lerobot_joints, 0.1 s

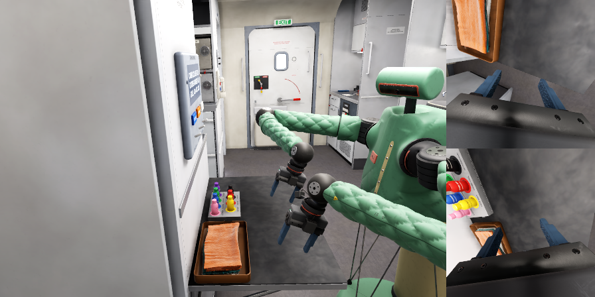R joints 97 23 -94 128 -108 91 16, 580 74 125, 38 -1 -93, -93 1 -38, 78. L joints 78 81 -74 135 73 -80 -35, 599 390 125, 38 -1 -93, -93 1 -38, 78. Torso joints 576. Base. Camera 776 1135 694, 4 -95 -31, -100 -2 -5
{"right_j1.pos": 97.0, "right_j2.pos": 23.1, "right_j3.pos": -94.4, "right_j4.pos": 127.7, "right_j5.pos": -107.8, "right_j6.pos": 90.6, "right_j7.pos": 15.8, "right_grip.pos": 71, "left_j1.pos": 77.8, "left_j2.pos": 80.8, "left_j3.pos": -74.4, "left_j4.pos": 135.3, "left_j5.pos": 72.9, "left_j6.pos": -80.4, "left_j7.pos": -35.4, "left_grip.pos": 71, "t1.pos": 575.9, "forward.pos": 0.0, "left.pos": 0.0, "turn_left.pos": 0.0}

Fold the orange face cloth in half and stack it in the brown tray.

{"right_j1.pos": 96.8, "right_j2.pos": 24.4, "right_j3.pos": -94.0, "right_j4.pos": 129.7, "right_j5.pos": -106.2, "right_j6.pos": 91.0, "right_j7.pos": 16.3, "right_grip.pos": 78, "left_j1.pos": 77.6, "left_j2.pos": 82.2, "left_j3.pos": -74.0, "left_j4.pos": 136.6, "left_j5.pos": 74.5, "left_j6.pos": -81.5, "left_j7.pos": -35.6, "left_grip.pos": 77, "t1.pos": 575.9, "forward.pos": -0.1, "left.pos": 0.0, "turn_left.pos": 0.0}
